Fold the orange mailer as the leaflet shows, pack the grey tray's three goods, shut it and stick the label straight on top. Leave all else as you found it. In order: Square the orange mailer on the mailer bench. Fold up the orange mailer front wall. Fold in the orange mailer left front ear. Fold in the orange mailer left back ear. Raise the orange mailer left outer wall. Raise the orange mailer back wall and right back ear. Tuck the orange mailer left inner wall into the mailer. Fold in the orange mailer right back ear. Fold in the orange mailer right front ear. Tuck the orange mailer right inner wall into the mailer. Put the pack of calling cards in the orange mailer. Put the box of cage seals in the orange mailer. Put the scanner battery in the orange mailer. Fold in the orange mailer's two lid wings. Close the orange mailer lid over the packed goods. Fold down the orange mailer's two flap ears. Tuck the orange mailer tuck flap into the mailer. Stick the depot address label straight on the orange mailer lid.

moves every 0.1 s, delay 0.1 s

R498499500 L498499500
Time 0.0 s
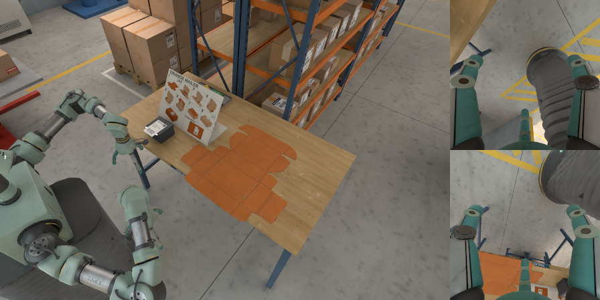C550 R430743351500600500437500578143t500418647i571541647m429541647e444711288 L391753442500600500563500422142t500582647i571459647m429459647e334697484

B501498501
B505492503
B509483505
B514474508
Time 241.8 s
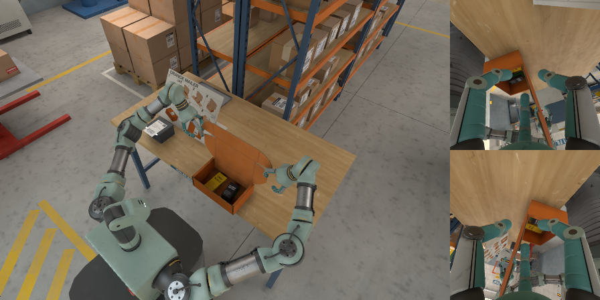C550 R554738406469587539420499440052t500466647i529517646m471517646e550707319 L472738474544586476546501589051t500534647i529483647m471483646e392722459

R479499516 L520499483
R486499509 L512499489
hold
L500498498
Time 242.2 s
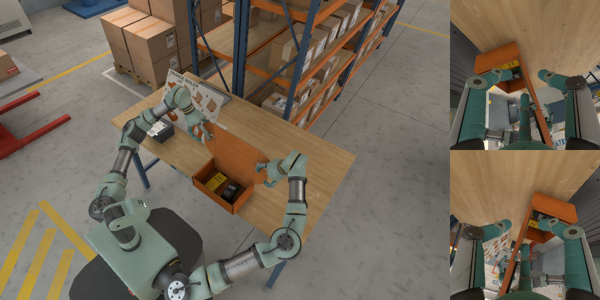C550 R546738412469587539420498440052t500466647i529517646m471517646e549707323 L479738468544586476546501589051t500534647i529483647m471483646e397722458

hold
hold
hold
hold
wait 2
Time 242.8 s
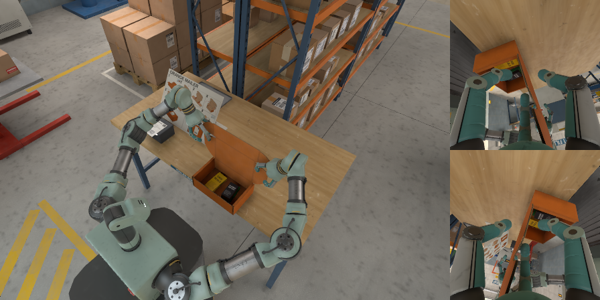C550 R546738412469587539420499440052t500466647i529517646m471517646e549707323 L479738467544586476546501589051t500534647i529483647m471483646e397722458

Rt500505500i496498500m504498500 Lt500495500i496502500m504502500
hold
Rt500505500i496498500 Lt500495500i496503500m504502500
Rt500505500i496498500m503498500 Lt500495500i496503500m504503500
Rt500505500i496498500m503498500 Lt500495500i496502500m504503500
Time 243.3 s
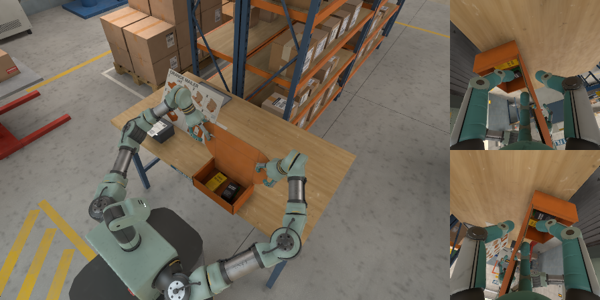C550 R546738412469587539420499440042t500471647i525515646m475515646e549707323 L479738467544586476546501589041t500528647i525486647m475485646e397722458

Rt500505500i496498500m503498500 Lt500495500i496502500m504502500
Rt500505500i496498500m503498500 Lt500495500i496502500m504502500
Rt500505500i497498500m503498500 Lt500495500i496502500m504502500
Rt500505500i497497500m503498500 Lt500495500i496502500m504502500
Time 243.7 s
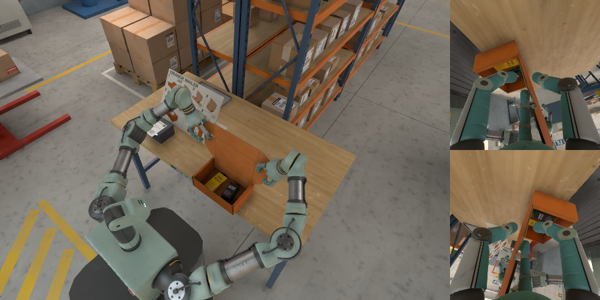C550 R546738412469587539420499440032t500478647i520512646m478513646e549707323 L479738467544586476546501589030t500522647i520488647m479488647e397722458

Rt500505500i496498500m503498500 Lt500495500i496503500m504502500
Rt500505500i496498500m504498500 L499499498t500495500i496503500m504503500
Rt500505500i496498500m504498500 Lt500495500i496503500m504503500
Rt500505500i496498500m504498500 Lt500495500i495502500m504503500
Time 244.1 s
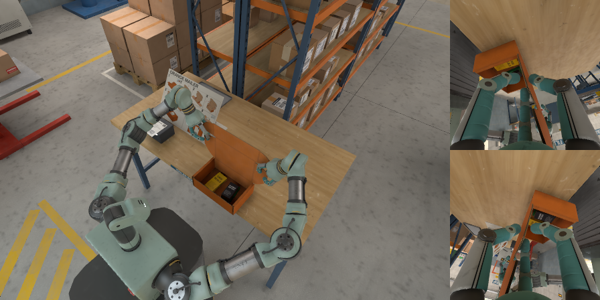C550 R546738412469587539420499440021t500484647i516510646m482511646e549707323 L479738467544586476546501589018t500515647i516491647m484491647e397722458

Rt500505500i496498500m504498500 Lt500495500i495502500m504502500
Rt500505500i496497500m504497500 Lt500495500i495502500m505502500
Rt500505500i496497500m504497500 Lt500501500i495503500m505503500
Rt500499500i496497500m504497500 L499499499i495503500m505504500
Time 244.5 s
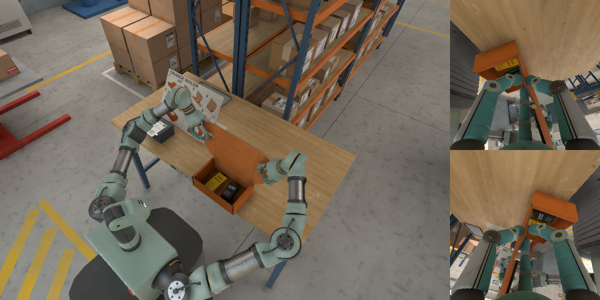C550 R546738412469587539420499440012t500489647i512507647m486509647e549707323 L479738467544586476546501589009t500511647i510494647m488492647e397722458

Ri496498500m505496499 Li495503499m506505499
Rt500499499i496498500m505496499 Li495503499m506504499
Ri495497500m505496499 Lt500495498i495503498m506504497
Rm505496500 Lt500483491i482510486m519512485
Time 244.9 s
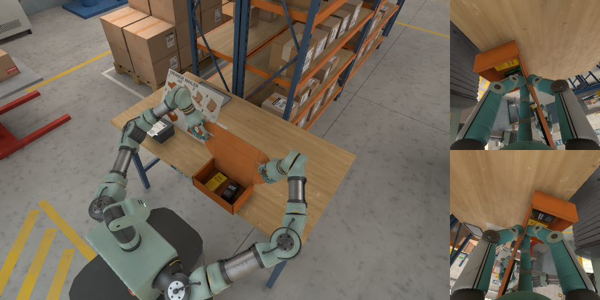C550 R546738412469587539420499440006t500488647i508504647m490507647e549707323 L479738467544586476546501589003t500514647i506497647m492495648e397722458

Rm505496500 Lt500473482i470517472m531518471
Ri500500499m505496499 Lt500470479i466519465m534520465
Rt500511494i487492491m512492491
Rt500522487i473485478m525484478 Li467519466
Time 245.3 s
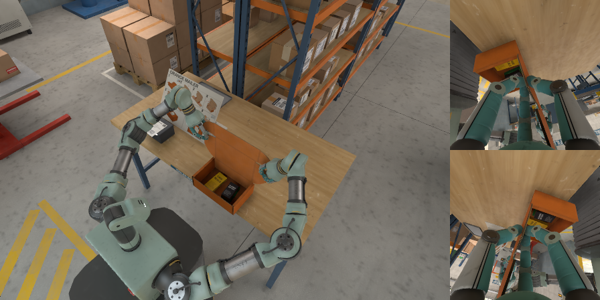C550 R546738412469587539420499440003t500487647i506503647m493505648e549707323 L479738467544586476546501589000t500510646i504498646m495496646e397722458

Rt500531479i464480464m534479464
hold
Rt500529480
Rt500528480m532480467
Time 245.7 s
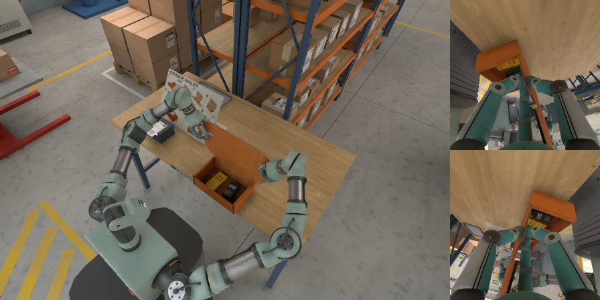C550 R546738412469587539420498440000t500490646i505502646m495504646e549707323 L479738467544586476546501589000t500510646i504498646m495496646e397722458

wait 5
R500498498
hold
hold
R499498498501508500500 L498498498500492500500
R498498497500515500500 L498498497500485500500
R496498496500519499500 L497498495501480500500m532520467
R496498496500520499500 L496498495501479500500
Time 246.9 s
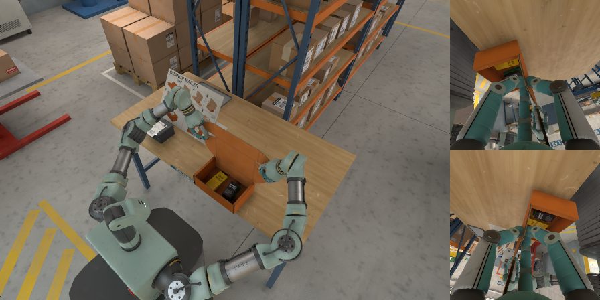C550 R546738412472587541416498446000t500490646i505502646m496505646e549707321 L479738467546586479539501592000t500510646i504498646m495496646e395723459

R494498495500521499500 L496498493500478501500
R492498494499521499500 L496498492500478501500
R490498492498521499500 L495499489500479502500e499506501
R488498491497521499500 L494499487500479503500e500502500
